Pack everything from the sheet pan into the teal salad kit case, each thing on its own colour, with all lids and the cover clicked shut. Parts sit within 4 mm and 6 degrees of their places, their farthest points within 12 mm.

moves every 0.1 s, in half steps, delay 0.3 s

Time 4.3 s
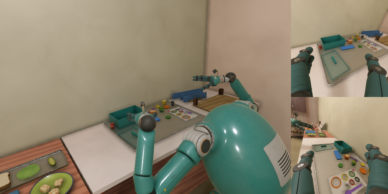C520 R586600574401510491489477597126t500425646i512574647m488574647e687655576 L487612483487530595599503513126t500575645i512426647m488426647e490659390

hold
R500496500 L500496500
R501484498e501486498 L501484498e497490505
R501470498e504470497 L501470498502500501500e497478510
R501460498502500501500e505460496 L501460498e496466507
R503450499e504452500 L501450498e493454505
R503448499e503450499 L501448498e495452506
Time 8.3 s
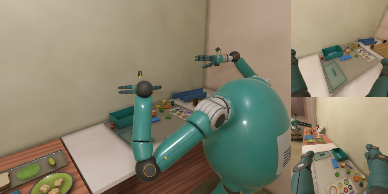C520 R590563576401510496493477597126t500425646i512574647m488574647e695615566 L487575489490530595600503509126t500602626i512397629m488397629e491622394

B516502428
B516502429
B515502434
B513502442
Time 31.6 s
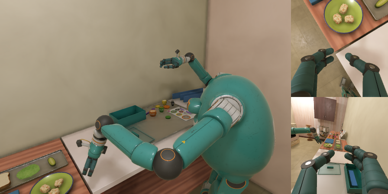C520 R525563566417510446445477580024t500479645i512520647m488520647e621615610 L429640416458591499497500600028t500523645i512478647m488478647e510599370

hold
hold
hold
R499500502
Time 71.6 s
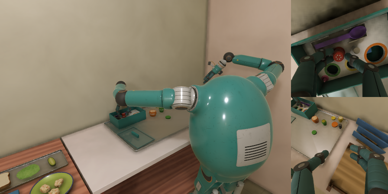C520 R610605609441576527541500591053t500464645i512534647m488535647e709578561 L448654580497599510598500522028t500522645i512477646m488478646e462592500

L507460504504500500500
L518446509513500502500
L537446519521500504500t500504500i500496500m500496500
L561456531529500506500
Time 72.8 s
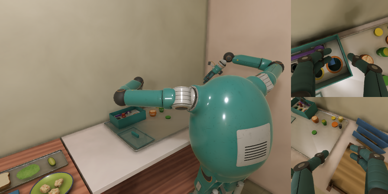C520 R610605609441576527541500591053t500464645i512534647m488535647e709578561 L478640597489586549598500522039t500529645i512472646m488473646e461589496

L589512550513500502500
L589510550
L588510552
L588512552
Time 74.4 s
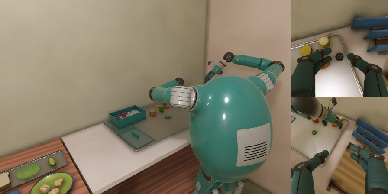C520 R610605609441576527541500591053t500464645i512534647m488535647e709578561 L550649638486577562597500522040t500529645i512472646m488473646e509604544

hold
L497508501502502501500
L495526502
L495540502
L499540502
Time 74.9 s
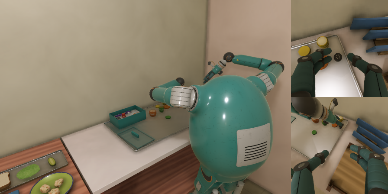C520 R610605609441576527541500591053t500464645i512534647m488535647e709578561 L550649639486577562598500522040t500529645i512472646m488473646e510604545

L500534500t500493500i500508500m500508500
L500526500t500489500i500512500m500511500
L500516500t500489500i500512500m500512500
Lt500499500i500501500m500501500
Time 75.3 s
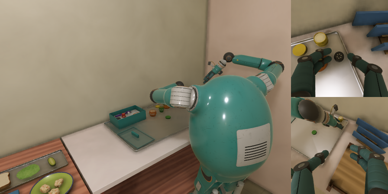C520 R610605609441576527541500591053t500464645i512534647m488535647e709578561 L550657639486577563598500521039t500529645i512472646m488473646e511608544

Lt500497499i500501499m500503499
Lt500493497i500503498m500505498
Lt500492497i500505498
Li500506498m500507498
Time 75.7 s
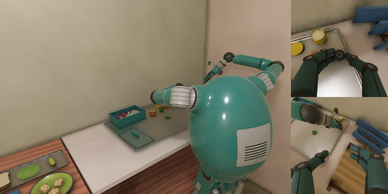C520 R610605609441576527541500591053t500464645i512534647m488535647e709578561 L550660639486577563598500521024t500521646i512481647m488480647e511609544

Lt500493498
hold
hold
L498486499
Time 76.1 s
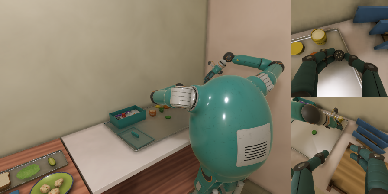C520 R610605609441576527541500591053t500464645i512534647m488535647e709578561 L550660639486577563598500521021t500519644i512482646m488481646e511609544

L495470497
L477452488500492500500
L457444474500484500500
L436450463500478500500
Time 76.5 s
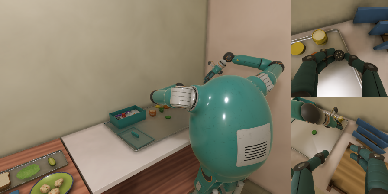C520 R610605609441576527541500591053t500464645i512534647m488535647e709578561 L549658639486577563598500522021t500519645i512482646m488481646e511609544

L422462455499476502500
L414474449497474501500
L412478448498474499500
L412484448500474500500
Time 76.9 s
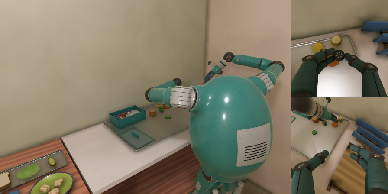C520 R610605609441576527541500591053t500464645i512534647m488535647e709578561 L538647632478577561594500534021t500519645i512482646m488481646e503604542

L410486447500472500500
L411486450498472499500e451498459
L411486450498474499500
L411488450498474499500
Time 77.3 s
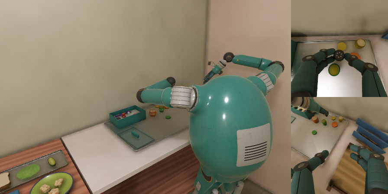C520 R610605609441576527541500591053t500464645i512534647m488535647e709578561 L519643621467577555586500552021t500519645i512482646m488481646e490602534

L409486449499474502500
L412486448499474502500
L412486448498472499500
L409484449498472499500
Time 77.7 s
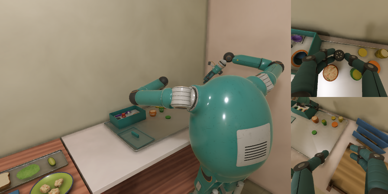C520 R610605609441576527541500591053t500464645i512534647m488535647e709578561 L499639609457577547574500568021t500519645i512482646m488481646e479601524

L409486449500474500500
L409486449500474500500
L409488449498474499500
L411488450500474500500
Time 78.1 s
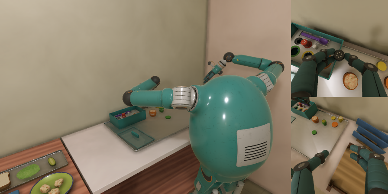C520 R610605609441576527541500591053t500464645i512534647m488535647e709578561 L479636597449578537559500581021t500519645i512482646m488481646e470598514

L411492450500472500500
L409502449500472500500
L413514451500474500500
L425532457500476500500
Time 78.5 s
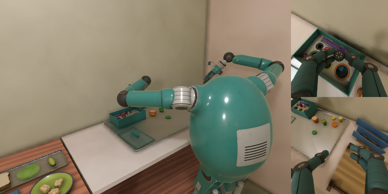C520 R610605609441576527541500591053t500464645i512534647m488535647e709578561 L459634586443578526541500591021t500519645i512482646m488481646e464594503

L445548467500480500500
L467548481498486499500
L486538493500492500500
L498520499499496502500
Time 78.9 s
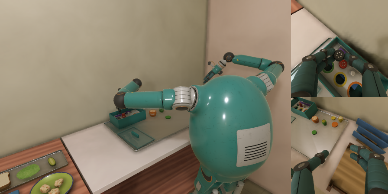C520 R610605609441576527541500591053t500464645i512534647m488535647e709578561 L441638576439578515523499597021t500519645i512482646m488481646e461592495

hold
L500498500500500500500
L500500500
L500502500
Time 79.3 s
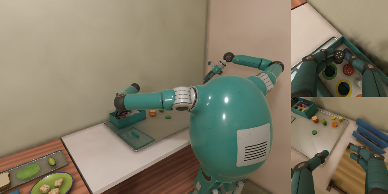C520 R610605609441576527541500591053t500464645i512534647m488535647e709578561 L438645574438578511518500598021t500519645i512482646m488481646e461595494

L504508497501500498500
L506516496
L504518497
L503520499
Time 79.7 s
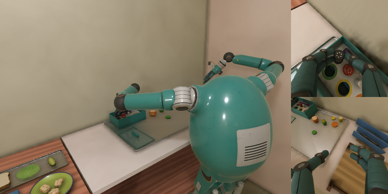C520 R610605609441576527541500591053t500464645i512534647m488535647e709578561 L438645574438578511518500598021t500519645i512482646m488481646e461595494

L502520501
L500522500
L500520500
L500518500
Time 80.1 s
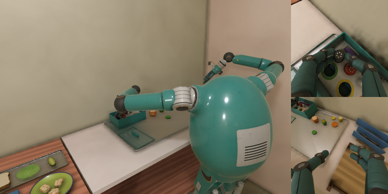C520 R610605609441576527541500591053t500464645i512534647m488535647e709578561 L439649573439578511518499598021t500519645i512482646m488481646e461597494

L500510500
L500504500
Lt500495498i500504499m500506498
Lt500494498
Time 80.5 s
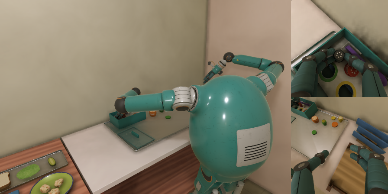C520 R610605609441576527541500591053t500464645i512534647m488535647e709578561 L439653573439578511518500598021t500520645i512482646m488481646e461599494

Lt500495498i500503499m500505498
Lt500498500i500501500m500502500
Lt500501500i500499500m500499500
Lt500502500i500498500m500497500
Lt500503500i500496500m500496501
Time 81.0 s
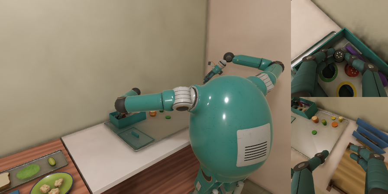C520 R610605609441576527541500591053t500464645i512534647m488535647e709578561 L439653573439578511518500598021t500520645i512482646m488482646e461599494

Li500497500m500496501
hold
Lm500496501
L498500499m500496501
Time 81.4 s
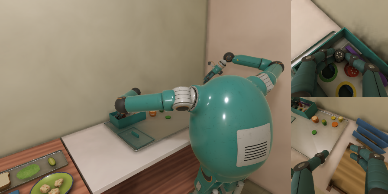C520 R610605609441576527541500591053t500464645i512534647m488535647e709578561 L439653573439578511518500598025t500522645i512480646m488481645e461599494

L499486497m500495501
L503468499
L517448502501508503500i500499500
L535440502502516505500t500504500i500495500m500496500
L561448504503524504500t500512500i500488500m500490500
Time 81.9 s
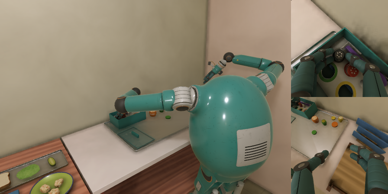C520 R610605609441576527541500591053t500464645i512534647m488535647e709578561 L439653573439578511518500598029t500524645i512478646m488478646e461599494

L584466507500530500500
L598486510500534500500
L605498509500536500500i500496500
L607506510500536500500
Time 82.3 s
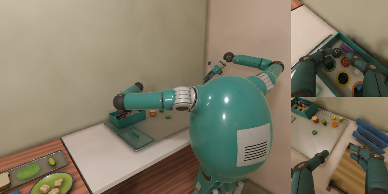C520 R610605609441576527541500591053t500464645i512534647m488535647e709578561 L447641574439577519528499596038t500528645i512474646m488472647e460594492

L605510509500536500500
L605512509498536499500
L603510510496536495500
L596510511491534491500
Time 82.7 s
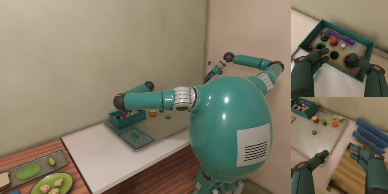C520 R610605609441576527541500591053t500464645i512534647m488535647e709578561 L470640576446576535553499585053t500535645i512466646m488466647e460594494

L588510512487532486500
L585510510483530485500
L579508509480526486500
L573508511477526484500
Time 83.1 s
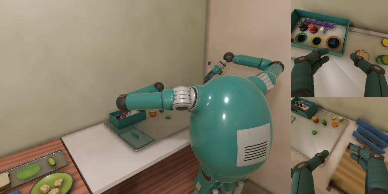C520 R610605609441576527541500591053t500464645i512534647m488535647e709578561 L492642579459579545573500568053t500535645i512466646m488466647e463598500

L569510510476526485500
L565512509475524487500
L563516510473522486500
L558520509472522488500
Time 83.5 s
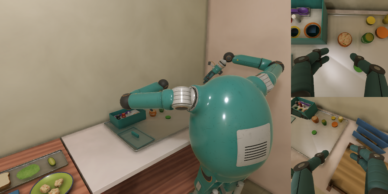C520 R610605609441576527541500591053t500464645i512534647m488535647e709578561 L510644581477589539586500551053t500535645i512466646m488466647e468600509

L554524508471522490500
L546530508471520490500
L537534508473516491500
L522534505480512494500
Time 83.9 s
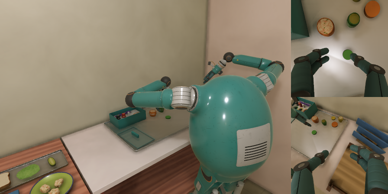C520 R610605609441576527541500591053t500464645i512534647m488535647e709578561 L524648582492597523594500535053t500535645i512466646m488466647e475602519

L510526503488508496500
L502512501
L500504500
hold
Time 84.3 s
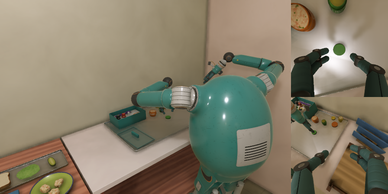C520 R610605609441576527541500591053t500464645i512534647m488535647e709578561 L533655583500600504597499523053t500535645i512466646m488466647e482605527

hold
L498514499499500502500
L496528500496500503500
L497536501
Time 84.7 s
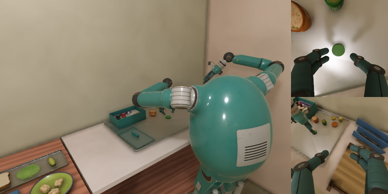C520 R610605609441576527541500591053t500464645i512534647m488535647e709578561 L533656583501600502598499522053t500535645i512466646m488466647e483605527

L500532500t500496500i500504500m500504500
L501526498t500488500i500511500m500512500
L500520500i500512500m500512500
L500512500t500488500i500511500m500512500
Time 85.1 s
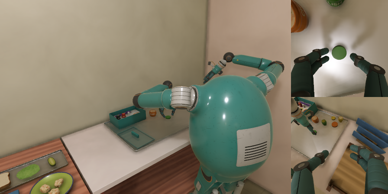C520 R610605609441576527541500591053t500464645i512534647m488535647e709578561 L532662583499600501598500522053t500535645i512466646m488466647e484607527

Lt500499500i500501500m500502500
Lt500495498i500503499m500504499
Lt500491497i500506498m500507498
L500510500t500491497i500507498m500508498
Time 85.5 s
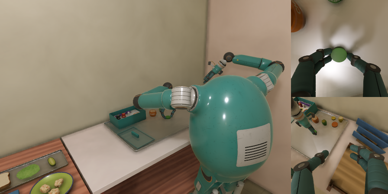C520 R610605609441576527541500591053t500464645i512534647m488535647e709578561 L532665583499600501598501522036t500527646i512474647m488473647e484609527

Lt500490497i500509498m500510498
hold
hold
L500496500
L499480502
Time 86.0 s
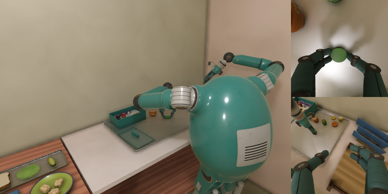C520 R610605609441576527541500591053t500464645i512534647m488535647e709578561 L532665583499600501598501522035t500526645i512474646m488474646e484609527

L495464513502502501500
L489456526502506501500
L484460539500508500500
L479466554498510499500
L472470569500512500500
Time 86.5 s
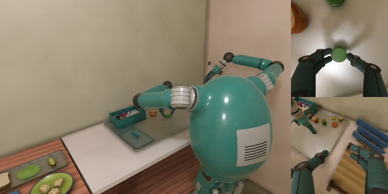C520 R610605609441576527541500591053t500464645i512534647m488535647e709578561 L532661585499600501598501521035t500526645i512474646m488474646e484607528

L469472574500512500500
L473480561499508502500
L483488538501506503500
L493494519
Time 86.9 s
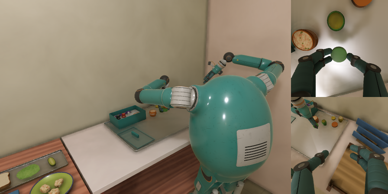C520 R610605609441576527541500591053t500464645i512534647m488535647e709578561 L527653596499600501599501514035t500526645i512474646m488474646e488601533

hold
hold
hold
hold
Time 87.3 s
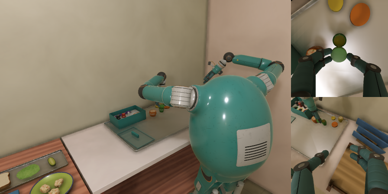C520 R610605609441576527541500591053t500464645i512534647m488535647e709578561 L523650605499600500600501509035t500526645i512474646m488474646e493597537

L498506517
L496512534
L498514535
L497514528501500498500
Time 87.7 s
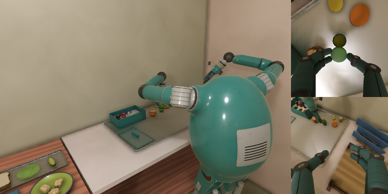C520 R610605609441576527541500591053t500464645i512534647m488535647e709578561 L523650606498600501600502509035t500526645i512474646m488474646e493597537

L497514514
L500514504
L500512500
L500510500
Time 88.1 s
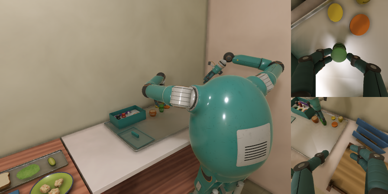C520 R610605609441576527541500591053t500464645i512534647m488535647e709578561 L522653612499600501600501509035t500526645i512474646m488474646e499597541

L500510500
L501510498
hold
hold
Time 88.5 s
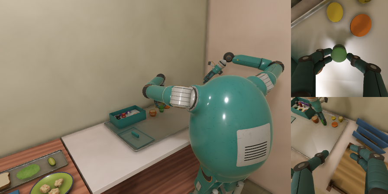C520 R610605609441576527541500591053t500464645i512534647m488535647e709578561 L522655613499600501600501509035t500526645i512474646m488474646e499598541

hold
Lt500495499i500504499m500504499
Lt500500501i500501500m500500501
Lt500501500i500498500m500498500
Lt500502500i500497500m500497500
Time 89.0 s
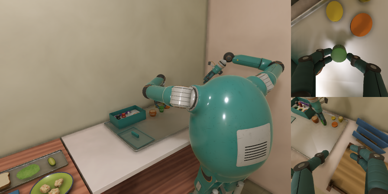C520 R610605609441576527541500591053t500464645i512534647m488535647e709578561 L523656612499600501600501509035t500526645i512474646m488474646e499598541

Lt500503499i500496500m500496499
Lt500505500i500495500m500496500
Li500497500
Lt500503500m500498500
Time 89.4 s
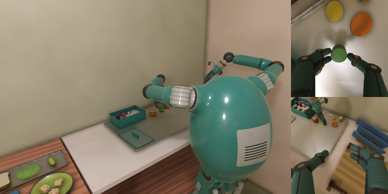C520 R610605609441576527541500591053t500464645i512534647m488535647e709578561 L523656612499600501600501509040t500528645i512472646m488472646e499599541

L499496502i500499500
L499488502t500501500m500499500
L500484500
L498482499
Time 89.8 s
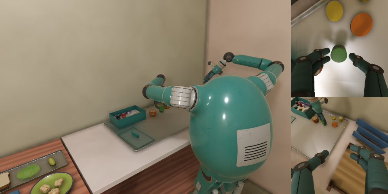C520 R610605609441576527541500591053t500464645i512534647m488535647e709578561 L523656612499600501600501509047t500533645i512468646m488469646e499599541

L498488499
L500494500
L500500500
Lt500492500i500508500m500508500
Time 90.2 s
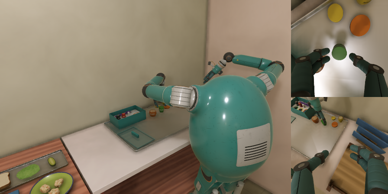C520 R610605609441576527541500591053t500464645i512534647m488535647e709578561 L522653613499600501600501509048t500533645i512468646m488468646e499597541

Lt500488500i500511500m500511500
Lt500488500i500511500m500511500
Lt500488500i500511500m500511500
Lt500497499i500502499m500502499
Lt500488495i500509497m500509497
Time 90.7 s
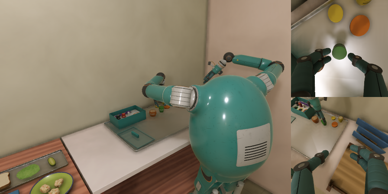C520 R610605609441576527541500591053t500464645i512534647m488535647e709578561 L522652613499600501600501509037t500527645i512473646m488473646e499597541

Lt500497500i500504500m500504500
Li500502501m500502501
Li500501502m500501502
Lt500493498i500505499m500505499
